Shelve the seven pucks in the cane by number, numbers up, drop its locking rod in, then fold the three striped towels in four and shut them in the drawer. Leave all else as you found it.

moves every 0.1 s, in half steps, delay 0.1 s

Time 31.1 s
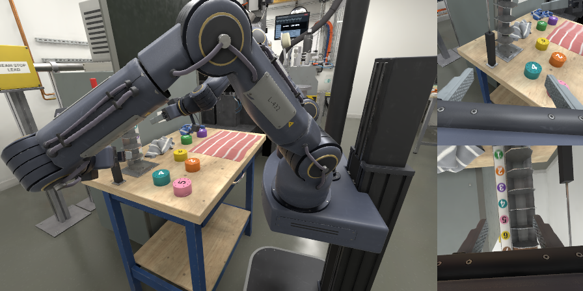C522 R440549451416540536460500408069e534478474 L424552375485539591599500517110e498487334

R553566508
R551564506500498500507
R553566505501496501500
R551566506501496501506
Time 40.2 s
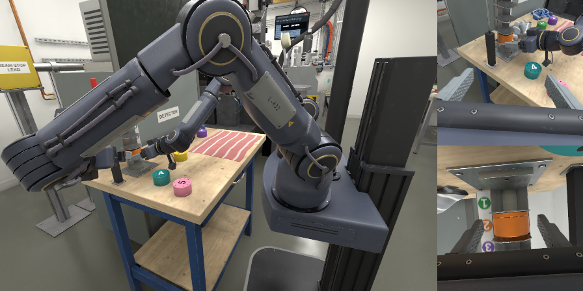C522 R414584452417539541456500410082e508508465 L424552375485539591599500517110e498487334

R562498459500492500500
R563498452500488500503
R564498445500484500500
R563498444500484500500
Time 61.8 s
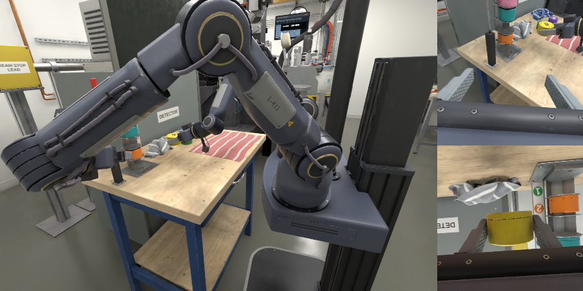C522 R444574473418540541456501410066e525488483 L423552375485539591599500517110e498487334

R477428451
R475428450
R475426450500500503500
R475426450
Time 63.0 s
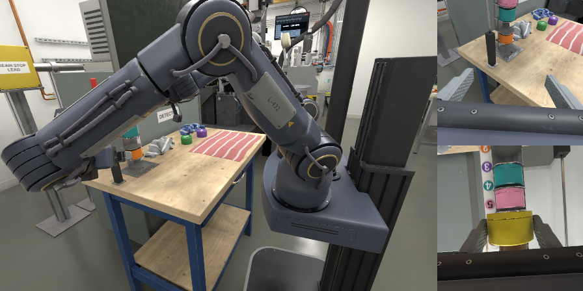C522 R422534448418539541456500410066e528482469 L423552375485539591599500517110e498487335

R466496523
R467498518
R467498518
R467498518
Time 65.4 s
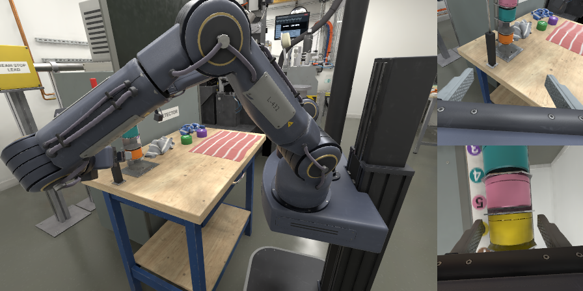C522 R406535456417539541456500410082e519491469 L423552375485539591599500517110e498487334

R563498473
R563502476
R563506485499502499504
R557516512
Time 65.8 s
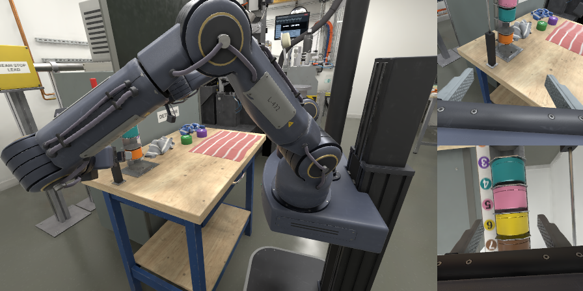C522 R421536450417539541456500410082e527483470 L423552375485539591599500517110e498487334

R546528542
R533536565
R524538574
R522538577
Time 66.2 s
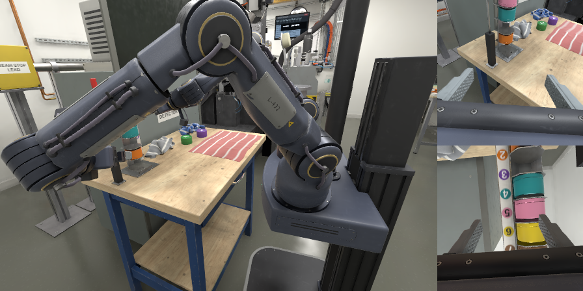C522 R428543462418539541455500411086e532480477 L423552375485539591599500517110e498487335

R522538577
R522538577500502500500
R522538574
R523540575
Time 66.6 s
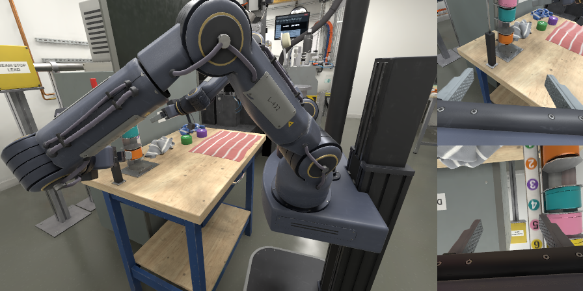C522 R433552478418539542455500411086e535481485 L423552375485539591599500517110e498487334

R522540577499502499504
R522538577
R523538575
R523538575
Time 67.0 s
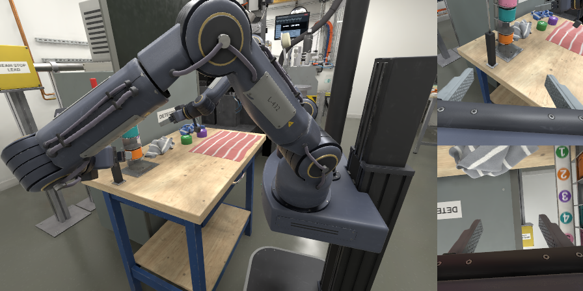C522 R437561495419540542454500411090e537483493 L423552375485539591599500517110e498487334

R522538574
R522540577
R523540575
R522538574500502500500
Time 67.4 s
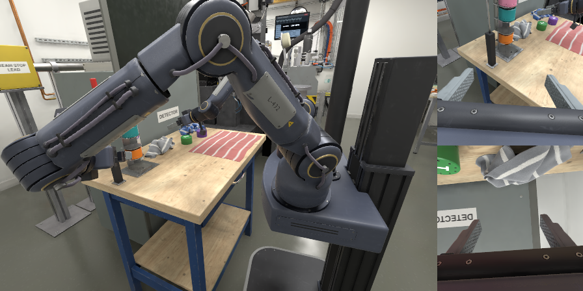C522 R441569509419540542454500411090e538486500 L423552375485539591599500517110e498487334

R523538575500502500504
R523538575
R520538573
R518542566e503530532
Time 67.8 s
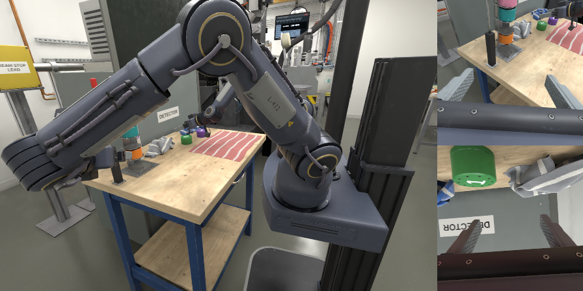C522 R445577525419540543453500412090e541492509 L424552375485539591599500517110e498487334

R517546556499502499505e498532528
R512548538
R509548519500500500497
R506544508
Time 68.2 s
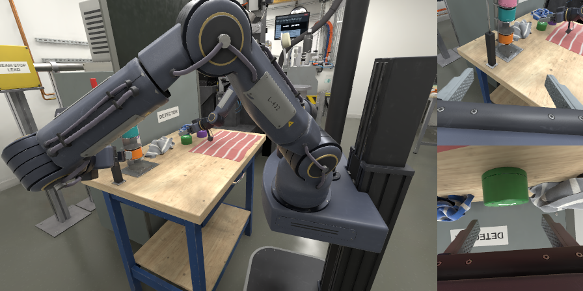C522 R448589536420541543453500412095e540501518 L424552375485539591599500517110e498487334

R503542503
R501542499
R501540499
R501522499
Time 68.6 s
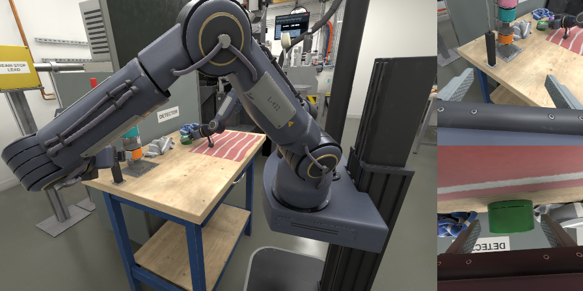C522 R448598537420541543453500412092e538507520 L424552375485539591599500517110e498487334

R503506500
hold
hold
R500498500
R497498500500500500494
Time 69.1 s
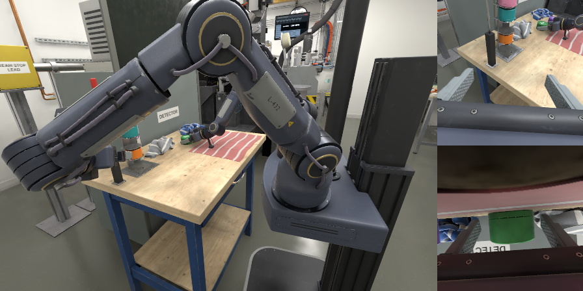C522 R448600536420541543453500412092e537510521 L424552375485539591599500517110e498487334

hold
hold
hold
hold
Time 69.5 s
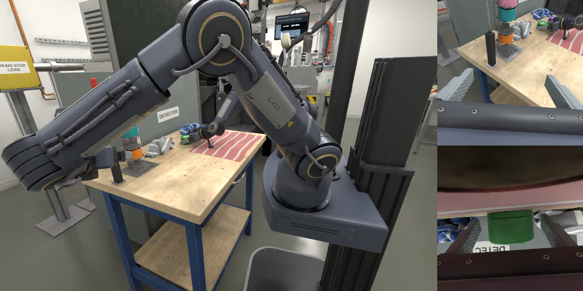C522 R448600536420541543453500412088e537510521 L424552375485539591599500517110e498487334

R501498501500500500494
hold
R503498500500500500494
hold
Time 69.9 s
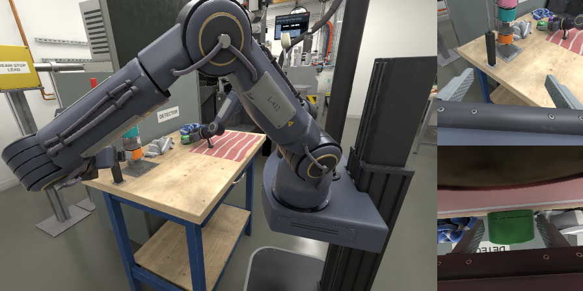C522 R448600537420541543453500412074e537510521 L424552375485539591599500517110e498487334

R501498499501500501494
hold
R500500500500500500494
R501498501
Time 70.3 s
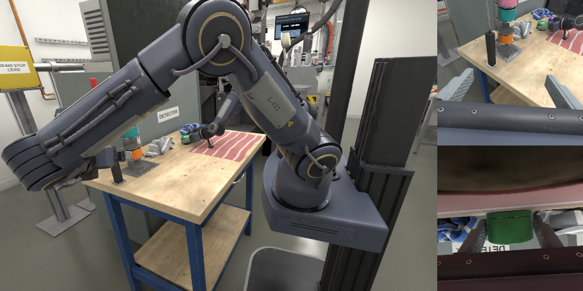C522 R448599536419540543453500412067e537510521 L424552375485539591599500517110e498487334

hold
hold
R503498500500500500494
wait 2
R514476494
R528452485e519452485
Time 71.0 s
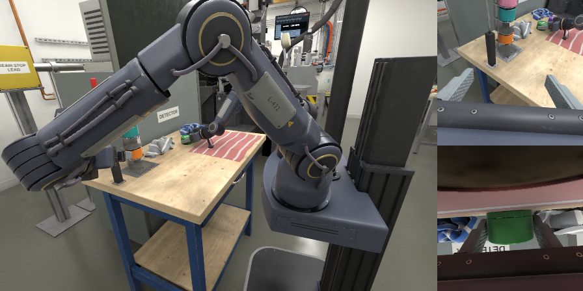C522 R448599536420541543453500412066e537510521 L423552375485539591599500517110e498487334

R530442470
R522448458
R507466439
R494486424
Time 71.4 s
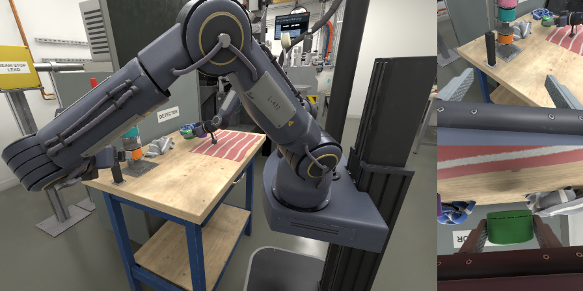C522 R453588527419541543453500412066e541498515 L424552375485539591599500517110e498487334

R486498414
R484500414
R485502416e456506459
R484502414
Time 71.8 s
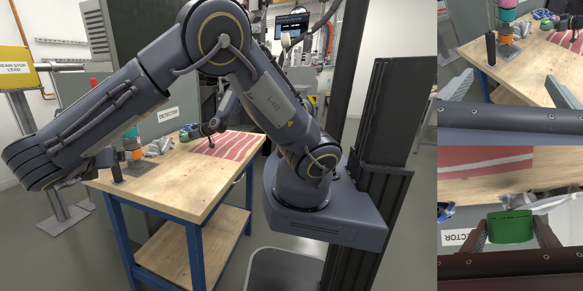C522 R450588511420541543453500412066e534498510 L423552375485539591599500517110e498487334

R484502414
R485500416
R487500417
R485500416
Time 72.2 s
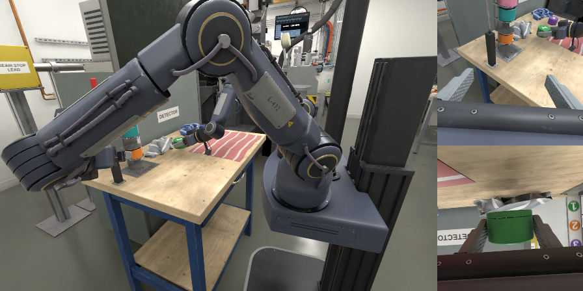C522 R446589492420541543453500412066e525500501 L423552375485539591599500517110e498487335

R485502416
R484502414
R484502417
R484502417e468516441
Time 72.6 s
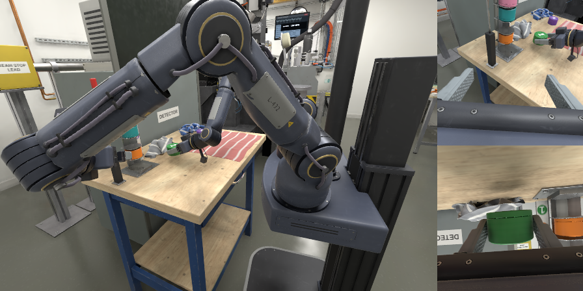C522 R442589473420541543453500412066e517503490 L423552375485539591599500517110e498487334

R482504419
R478506423
R474510433500498500500
R469512439499496501500
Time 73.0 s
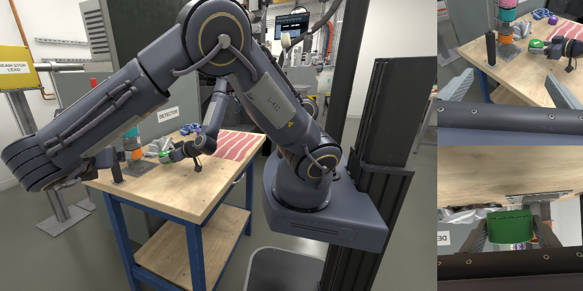C522 R437591456420541543453500412066e510508478 L423552375485539591599500517110e498487334

R465516449499494501500
R461516459
R458510483500496500500
R455502508
